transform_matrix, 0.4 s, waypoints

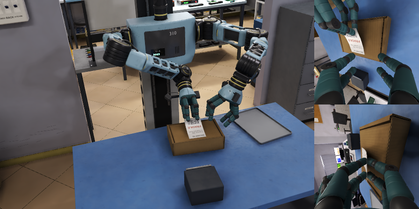R 507 1 821, 87 -8 -49, -48 4 -87, 0, tips 19 -5 131, 19 6 131, -19 6 130, -19 -6 130. L 585 73 856, 5 -51 -86, 13 86 -50, 50, tips 19 33 131, 19 -33 132, -19 -33 131, -19 33 131. Base. Camera 1437 -310 1461, -85 16 -50, 22 97 -7
right matrix: -0.089 -0.485 0.870 0.507 -0.996 0.041 -0.079 0.001 0.002 -0.874 -0.487 0.821; gripper: 0.000; thumb: 0.019 -0.005 0.131; index: 0.019 0.006 0.131; middle: -0.019 0.006 0.130; ring: -0.019 -0.006 0.130
left matrix: -0.990 0.128 0.053 0.585 0.084 0.859 -0.505 0.073 -0.110 -0.496 -0.861 0.856; gripper: 0.050; thumb: 0.019 0.033 0.131; index: 0.019 -0.033 0.132; middle: -0.019 -0.033 0.131; ring: -0.019 0.033 0.131
base: 0.000 0.000 0.000

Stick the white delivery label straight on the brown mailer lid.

right matrix: -0.089 -0.485 0.870 0.507 -0.996 0.042 -0.079 0.001 0.002 -0.874 -0.487 0.821; thumb: 0.019 0.004 0.127; index: 0.019 -0.007 0.124; middle: -0.019 -0.006 0.125; ring: -0.019 0.007 0.124
left matrix: -0.994 0.111 0.004 0.591 0.094 0.857 -0.507 -0.016 -0.060 -0.503 -0.862 0.847
